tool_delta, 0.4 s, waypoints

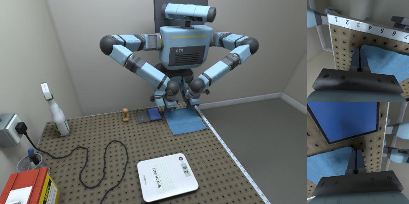R 99 618 765, -5 98 20, -23 -20 95, 2. L 239 619 799, -5 98 20, 23 20 -95, 2. Camera 651, 1 59 81, 100 -2 0

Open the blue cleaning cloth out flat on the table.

R500500515497500500499 L499500515501500500498
